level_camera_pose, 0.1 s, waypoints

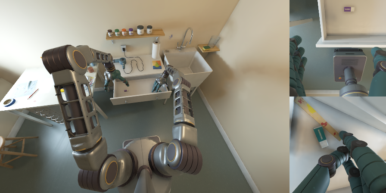R 165 1086 826, -35 92 -18, -80 -39 -46, 0, tips 0 38 221, 37 16 249, 0 57 251, -37 15 249. L -309 837 686, 0 100 0, 99 0 14, 202, tips 0 120 232, 37 -117 234, 0 -117 234, -37 -117 234. Camera 1117, 0 84 55, 100 0 0
R541771456465592482420461454000t500500500i500500500m500500500r500500500 L423709422500600500599500514202t500500500i500500500m500500500r500500500

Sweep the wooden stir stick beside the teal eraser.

R544772465468594490413466464000t500514488i500495498m500474499
